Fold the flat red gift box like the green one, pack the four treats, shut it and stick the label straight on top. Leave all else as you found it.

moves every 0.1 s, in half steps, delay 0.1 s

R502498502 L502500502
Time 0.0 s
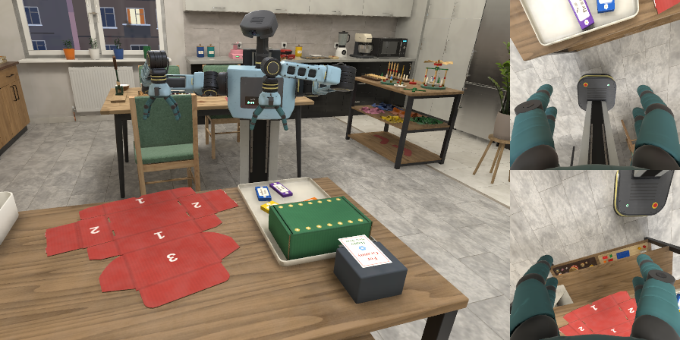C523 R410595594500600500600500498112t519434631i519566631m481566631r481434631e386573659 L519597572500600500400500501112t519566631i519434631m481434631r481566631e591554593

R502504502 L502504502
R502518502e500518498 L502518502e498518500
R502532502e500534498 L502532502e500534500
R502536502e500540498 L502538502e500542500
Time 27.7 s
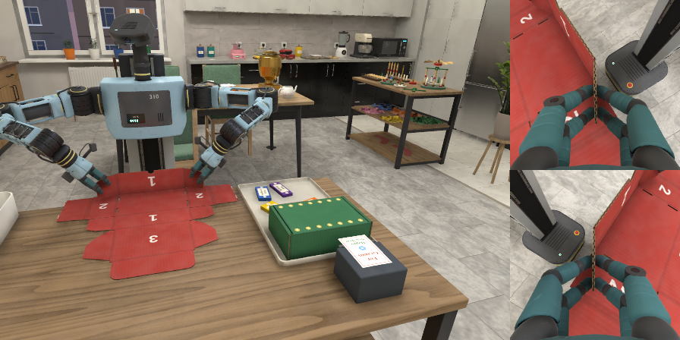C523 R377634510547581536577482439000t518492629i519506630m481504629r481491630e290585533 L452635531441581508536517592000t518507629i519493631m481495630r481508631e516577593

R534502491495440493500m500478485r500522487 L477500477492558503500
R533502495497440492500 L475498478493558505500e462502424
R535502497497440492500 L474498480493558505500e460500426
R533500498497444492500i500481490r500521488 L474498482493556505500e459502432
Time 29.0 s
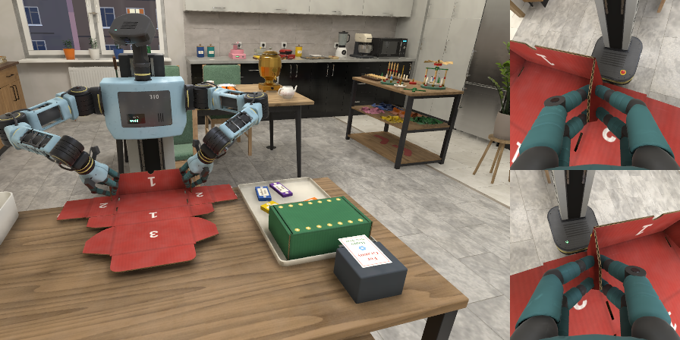C523 R385634508526580554596474492000t518493629i519507631m481506630r481492629e308588522 L447635525450580534579526556000t519506629i519493631m481494630r481507630e507578575

R481502509503540505500t500497500i500503500m500503500r500497500 L512500516505458497500t500503500i500497500m500497500r500503500
R478502511503544505500t500495500i500505499m500504499r500495500e450490527 L514498518505454497500t500505500i500495500m500496500r500505500
R478500511503546506500t500488501i500514499m500513500r500488501 L513498520506454497500t500513501i500486499m500488499r500513500
R479500509503544506500t500488502i500512500m500512501r500488501 L514498518506456497500t500514501i500488499m500489500
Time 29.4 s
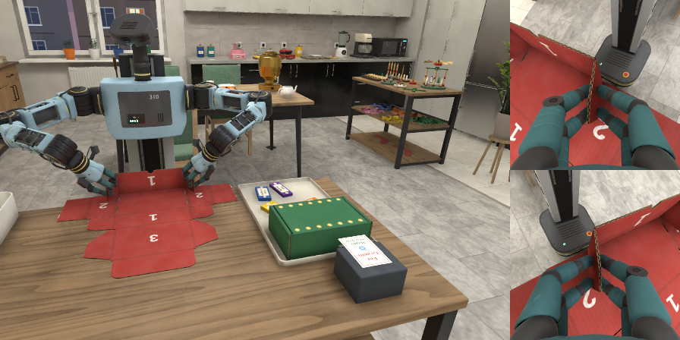C523 R383635508534580549593477473003t518490629i519510631m481509630r481489630e301588525 L448635527446580525566523571003t519510629i519490632m481491631r481510631e510578582

R479500507503544506500t500493502i500508500m500509501r500489501 L514500518506458497500t500508501i500492499r500509500
R475494505503544506500r500496501 L518494515507458495500i500497500r500503500
R463468489505544507500 L537468507508458497500
R452442471509544507500r500502500 L557444498510456497500
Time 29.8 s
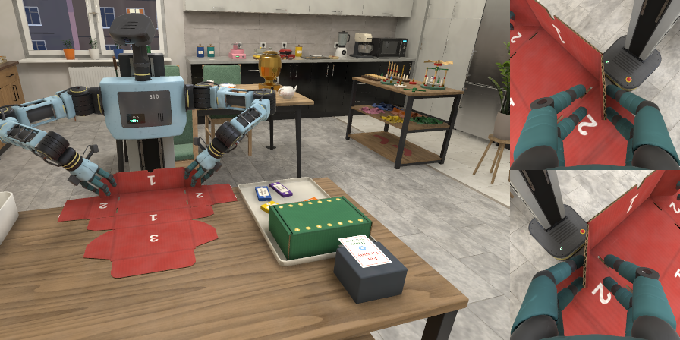C523 R379635509543581540583481448024t518480631i519520631m481520631r481477631e293586531 L451635529442581513546518587025t519521630i519479631m481480631r481521631e515578591

R457446458515550510500t500499500r500502500 L559448486516450498500
R472468454519556511500 L550468475522442499500e504486517
R487490452522562513500 L537490465526436500500e500490502
R493502453524566514500 L532500462528434500500e498488498
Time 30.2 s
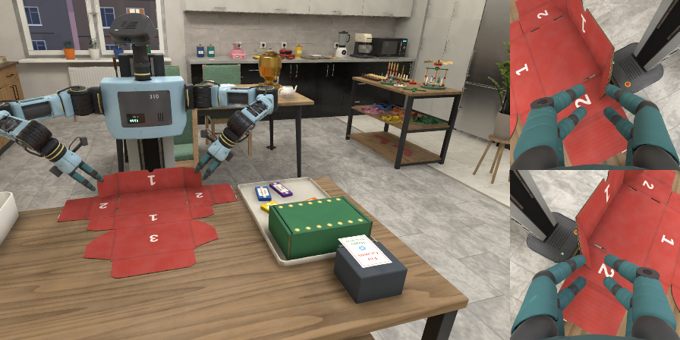C523 R372626502550581531561492421025t518479631i519521631m481520631r481479631e287582536 L461626526441581501512507599026t519521631i519479631m481480631r481521631e517575598

R496506455524566515500 L527506463528434500500
R498506457524566515500 L525506463528436500500
R502508458526564516500e512492488 L521508463530436500500
R504508458530564516500 L519508462532438500500
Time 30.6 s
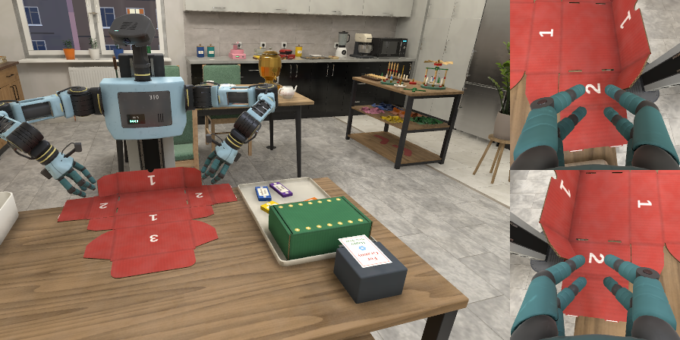C523 R371627494553581523529508405025t518479631i519521631m481520631r481479631e288583535 L466627520442581493477491597026t519521631i519479631m481480631r481521631e517574597

R504508458532562515500 L517508462536438503500
R506508458534560515500 L515508462538440505500
R508508461536558515500 L513508461540440506500
R509508463538558515500 L511508461539442508500
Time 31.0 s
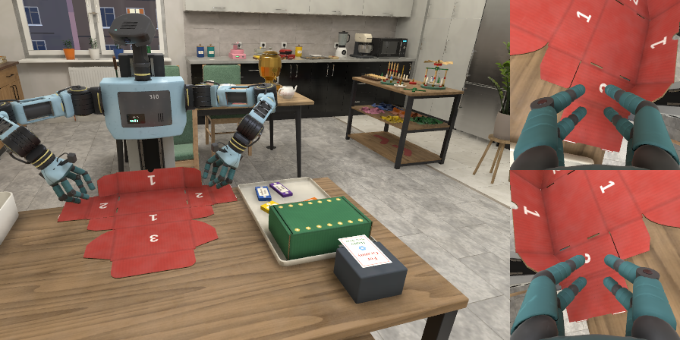C523 R372629486554582519490529405025t518479631i519521631m481520631r481479631e291582532 L469629512444582490443471577026t519521631i519479631m481480631r481521631e515573593

R511506463540558516500 L511508463541442508500
R511506463540558514500 L509506463543444510500
R511506463540556514500 L509506463543444510500e476494454
R511506463540556514500e540496475 L507506463543444510500
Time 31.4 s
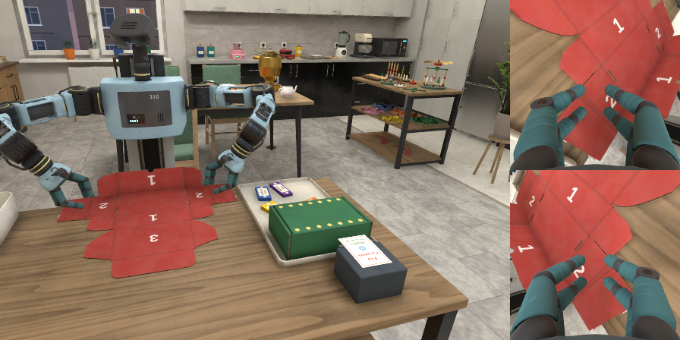C523 R374630479553582521456548424025t518479631i519521631m481520631r481479631e297582528 L471630505443582491424452543026t519521631i519479631m481480631r481521631e512573585

R511506463542556514500e546496472 L507506463543444510500
R511506465541552512500e546494474 L507506465541448510500
R507504477527536508500e533500482 L505504477527464506500
hold
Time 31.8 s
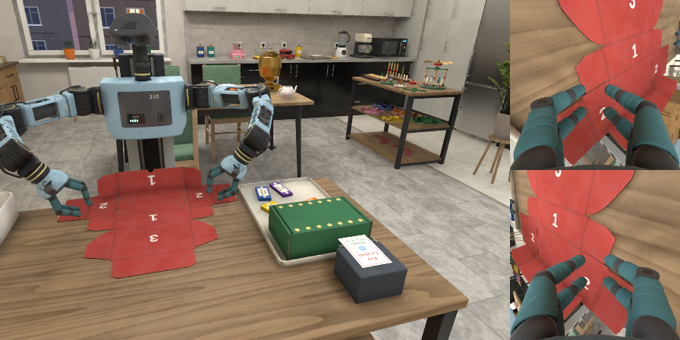C523 R376632471555580525429560462025t518479631i519521631m481520631r481479631e306581522 L473632498440580494420440496026t519521631i519479631m481480631r481521631e507572576

R502498500
hold
L500500502500500500500
R500500502500500500500
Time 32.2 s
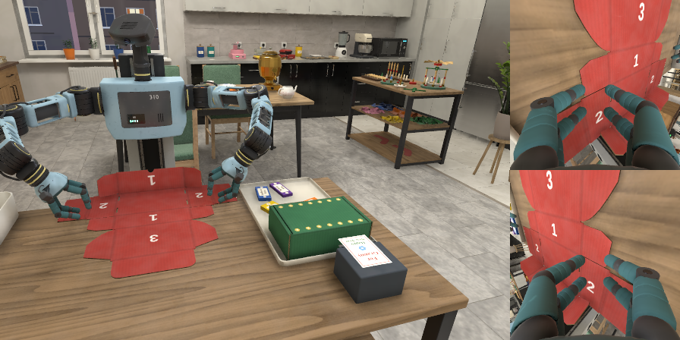C523 R377632471555580525427560467025t518479631i519521631m481520631r481479631e306581522 L473632497440580493421440491026t519521631i519479631m481480631r481521631e507572576

L500500502
R500502502 L498502502500502500500
R502520502502494500500 L496518497502508500500
R504540503504488503500 L493538493504516501500
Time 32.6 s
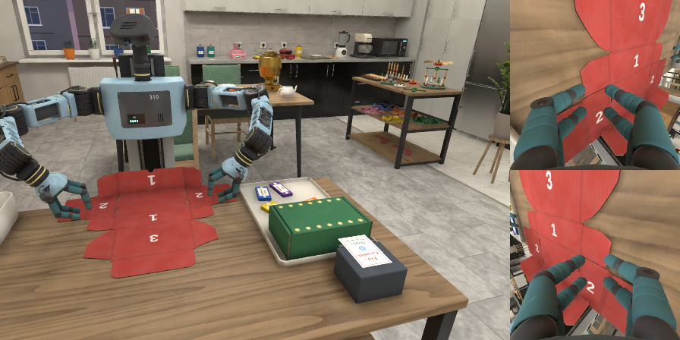C523 R377632471555580525427560467025t518479631i519521631m481520631r481479631e306581522 L473632497440580494421440491026t519521631i519479631m481480631r481521631e506573576

R506550503504486503500 L491550493504518501500
R510546503502488502500 L489546494502516500500
R519528509502490500500 L480530497500512500500
R527512512500492500500 L472512498498508498500
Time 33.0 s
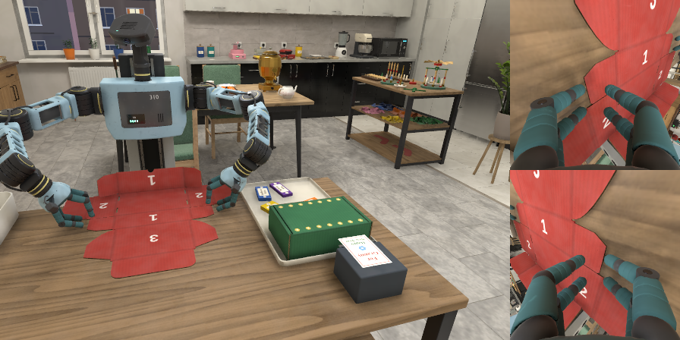C523 R378640471552580531429560464025t518479631i519521631m481520631r481479631e311585520 L472640495439579501421439497026t519521631i519479631m481480631r481521631e502577569

R523504509500494500500 L474504498
R513502506498496500500i500502501 L484502498498502500500
R509502505491498495500 L490502501490502501500
R507500507481500489500 L492500503480502499500
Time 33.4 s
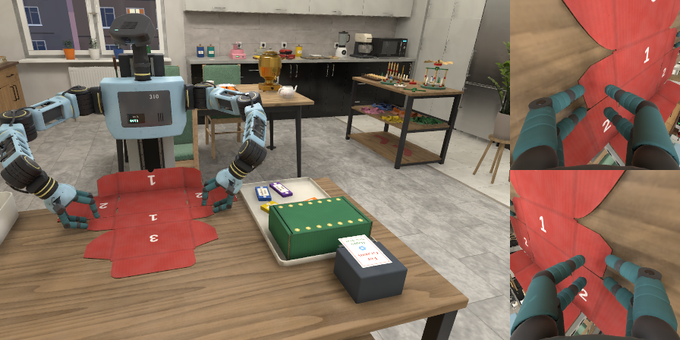C523 R380640472551580531430559460027t518479631i519522630m481520631r481479631e313585520 L469640495441580502420441501027t519521631i519478630m481480631r481521631e501578568

R505496509474498486500i500498501 L491496505472502498500
R505494511472498486500i500497501 L491494507468502498500i500503501e534488545
R503494510470498486500i500495501 L493494507464500499500e535490551
R501494510466500483500i500493500 L495494509462500499500i500507500
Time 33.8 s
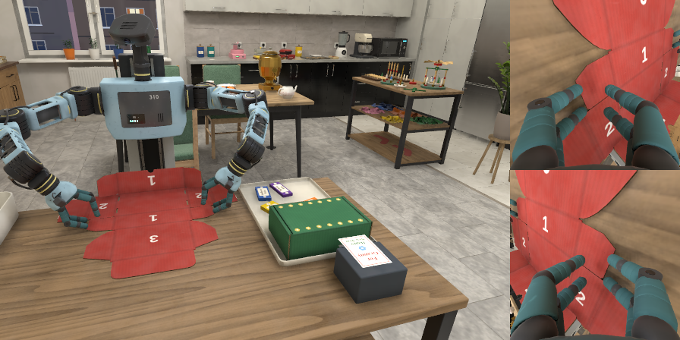C523 R381640472555581521433557452030t518479631i519526632m481520631r481479631e306585523 L468640495442581491418443509030t519521631i519474632m481480631r481521631e506576574

R500494512464500483500i500491499 L495494509462500499500i500509499m500498501
R500496512464502483500i500490498m500502501e451498534 L494494511462500497500i500511498
R501496510466502483500i500489498 L495496509462500497500i500511497m500497501
R501498510468502483500i500488497m500503501 L495496509462496499500i500512497
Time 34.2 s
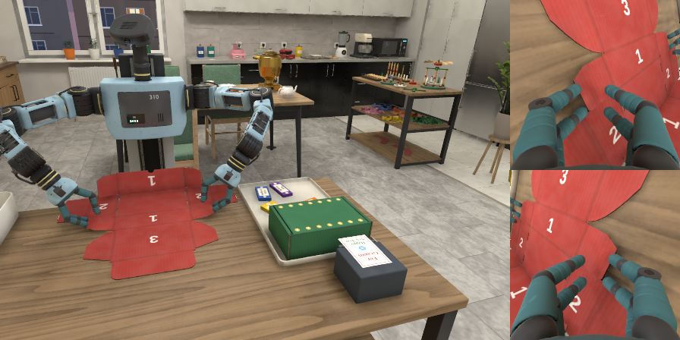C523 R381639473562578503438552441031t518479631i519526633m481519630r481479631e296585528 L468639496444578473417448521031t519521631i519474633m481481631r481521631e512575584

R505498509476514485500i500487497 L493498505471486502500i500512497m500497501
R509498505488526486500i500488497 L490498501483474506500i500512497
R514500504498536488500i500489497m500504501 L486500498491464509500
R514500504502538488500 L486500496494460511500m500497501
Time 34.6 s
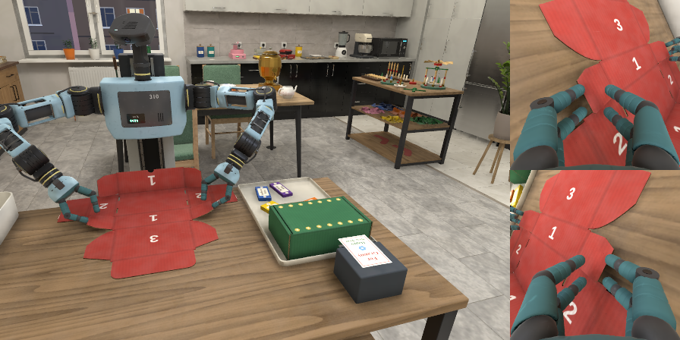C523 R381639474568572486437547439026t518479631i519521632m481519631r481479631e290585534 L468639496447572455415453523026t519521631i519479631m481480631r481521631e515576592

R516502504502540486500 L484500496494460513500
R516500504502540486500m500504502 L486500496496460514500
R512500504504538486500 L490500499500462514500m500496501
R506500501508536489500i500493498m500505502 L494500499504464515500e497484495
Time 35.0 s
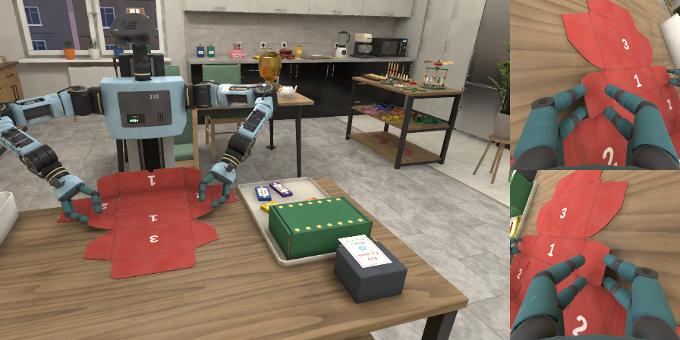C523 R382638473567568469427552456024t518479631i519519631m481520631r481479631e287584536 L467638495456567440415448503024t519521631i519481631m481480631r481521631e516573595

R500500498512534489500 L498498500506466515500e501498504
R499500496515532492500 L502498498508468515500i500505499
R499500494525524495500i500498499 L505500497518476515500i500502500e499508494
R501502492536514499500i500499500e521488477 L505504495530486516500
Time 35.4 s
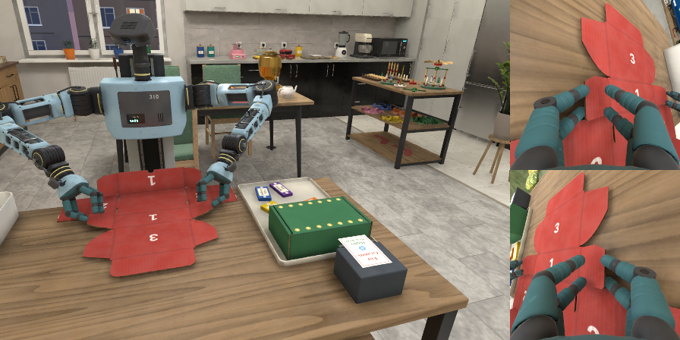C523 R382638473563566460423559476020t518479631i519515630m481520631r481479631e286584537 L467638495465566434421441484020t519521631i519485630m481479631r481521631e516572595

R501504492544506502500i500503501m500505501 L503504492540494520500i500499500
R503506492546502502500i500505501 L501504492543498522500i500495501
R503506494548502503500i500506501 L501504492543500522500i500494501
R503506494548502503500m500506501 L501504494541500522500
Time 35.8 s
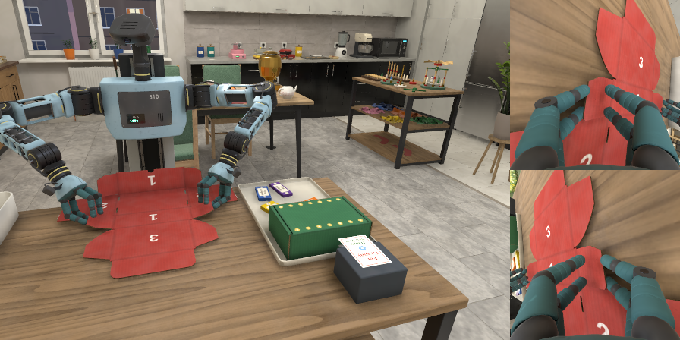C523 R382639471560575473421562495021t518479631i519516630m481520631r481479631e290583533 L468639493461575447429438466020t519521631i519485630m481480631r481521631e514572591

R503504492548502503500 L501506492541498522500
R503504494544500502500 L501504492540500520500
R504502499530488500500 L497502495526512514500
R508500503514476500500 L492500499513524508500m500498500
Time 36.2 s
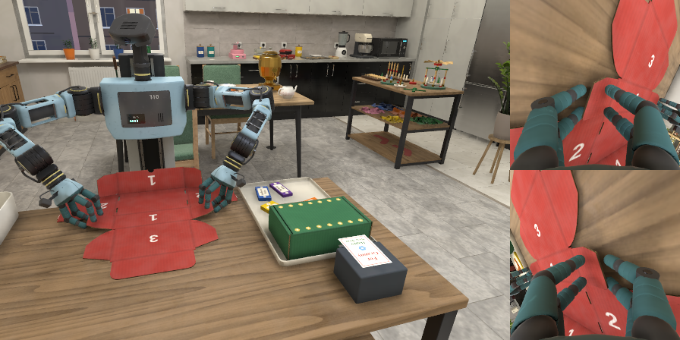C523 R383640470559581496421559514025t518479631i519520631m481522631r481479631e298584527 L468640492450580467437441449024t519521631i519480631m481478631r481521631e511575583

R509500505504468499500i500502501 L488500500502532502500
R509500505500464498500m500502500 L488500502500536502500i500498501m500501500
R509500507498462498500i500503501m500501500 L488500500498538502500i500497501
R511498508496464497500m500499500 L488498500496536501500m500502500
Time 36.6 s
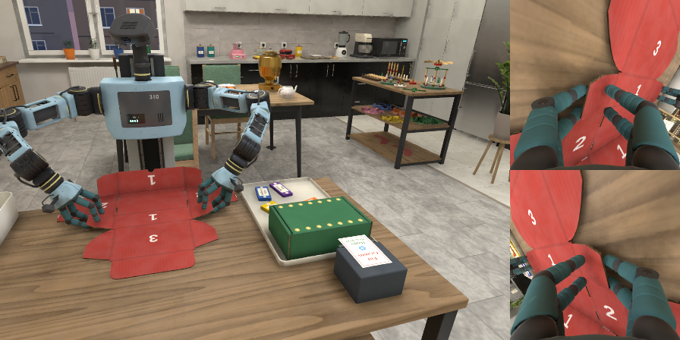C523 R384640471559580511419559504024t518479631i519519630m481524632r481479631e304585524 L466640492443580481431441457024t519521631i519481631m481476632r481521631e508577577

R517492510486470496500i500503501 L482492501486530496500m500503499
R520484513478478495500m500498500 L477484503479522493500i500497501e500488502
R516484512480486495500i500502501m500497500 L481484503m500504499
Ri500500501m500496500 L489488505490506499500i500500499
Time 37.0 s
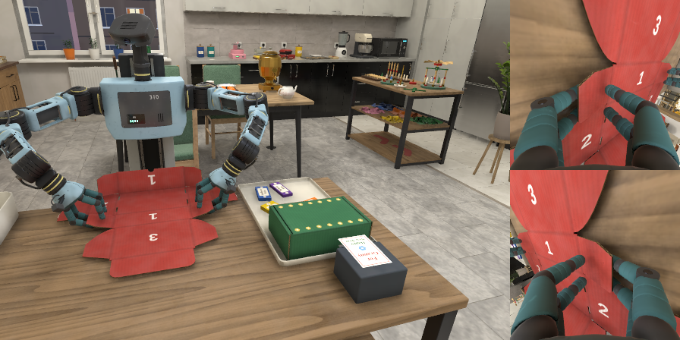C523 R387640472557580517421560485026t518479631i519522631m481524632r481479631e307586522 L464639492441580487424440475026t519521631i519479631m481477631r481521631e506578574

Ri500499500 Li500501500m500503500
Rm500497499
Rm500497499 Li500501500
hold
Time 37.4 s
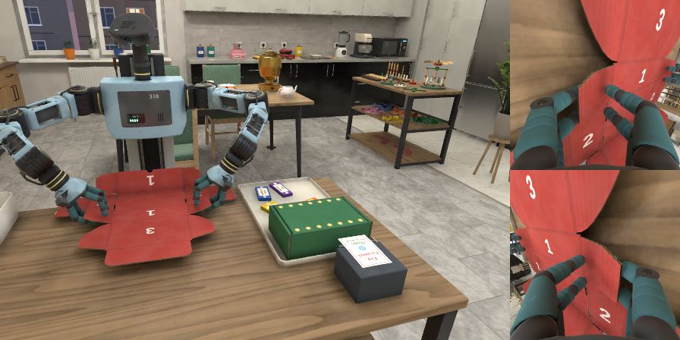C523 R388638473558580515422560480026t518479631i519521632m481521631r481479631e306585522 L462638492441580485423440480026t519521631i519479631m481480631r481521631e506577575

hold
hold
R498500502501500492500t500505500i500494500m500499500r500505500 L502500502499500506500t500496501i500505500r500496501
R496502501504500486500m500501500 L502500502496500514500m500501500
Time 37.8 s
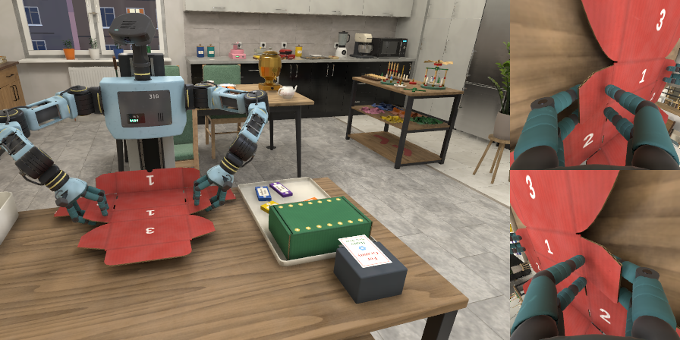C523 R388638473558580515423560480026t518479631i519521631m481520631r481479631e306585523 L462638492441580485423440480025t519521631i519479631m481480631r481521631e506577575

R496504501504500482500t500505500i500494500m500501500r500505500 L502500502496500518500t500496500i500505500r500495500
R496504501505500480500t500505500i500494500m500501500r500505500 L502500502495500520500t500494500i500505500r500494500
R496504501505500480500t500505500i500494500r500505500 L502500502495500520500t500494500i500505500r500494500
R496504499505500480500t500505500i500494500r500505500 L503500505495500520500i500505500r500494500
